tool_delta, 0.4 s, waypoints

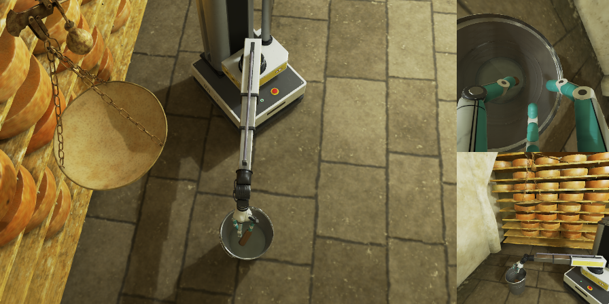R -39 2082 457, -4 82 -57, -95 -20 -22, 54, tips 0 -41 147, 28 18 146, -27 15 145. Camera 2384, -5 92 39, 100 5 0

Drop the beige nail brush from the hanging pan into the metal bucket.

R500500500500500500517t500498500i510504501m490507501
